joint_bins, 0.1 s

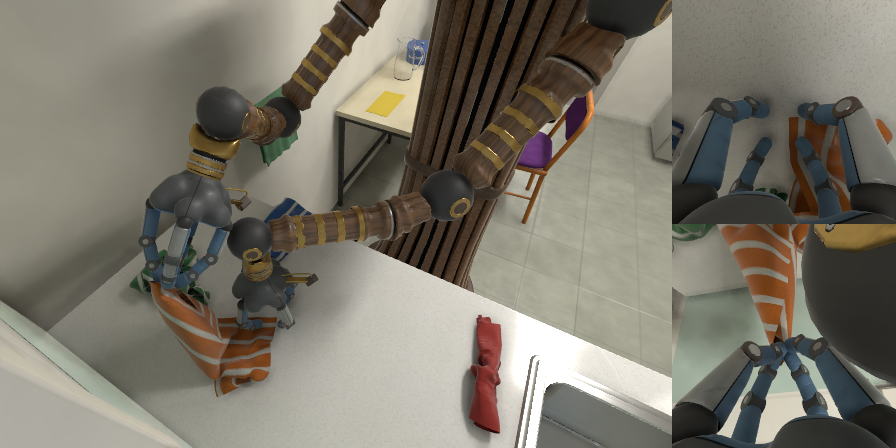R joints 33 40 -52 106 19 -85 -14, 855 -163 1215, 70 10 -70, 47 67 57, 1, tips 0 -7 178, 15 -1 180, 0 14 180, -14 -2 181. L joints -21 40 -18 59 11 -96 -62, 719 -119 928, 0 0 -100, 13 99 0, 62, tips 0 40 179, 41 0 179, 0 -41 179, -39 0 178. Torso joints 547. Camera 936 250 1701, -53 -40 -75, -61 79 0

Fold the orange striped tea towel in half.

128 128 128 128 128 128 128 0 128 128 128 129 128 129 128 129 129 127 128 129 128 129 128 126 128 128 128 69 128 127 128 127 128 128 128 129 128 129 128 129 128
